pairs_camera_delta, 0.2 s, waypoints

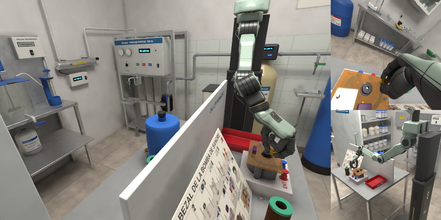R 403 151 606, 6 91 41, 62 29 -73, 14, tips 19 38 148, 31 71 150, 8 71 149, -13 51 68. Base. Camera 576, -5 -92 -38

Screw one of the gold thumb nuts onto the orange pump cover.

position x=-37 y=-8 z=-8 rotation rx=-1.3 ry=-5.3 rz=-2.6 grip=-14 thumb thumb_x=+3 thumb_y=+24 thumb_z=-8 index index_x=-3 index_y=-14 index_z=-5 middle middle_x=+0 middle_y=-10 middle_z=-4 ring ring_x=-1 ring_y=+0 ring_z=+0
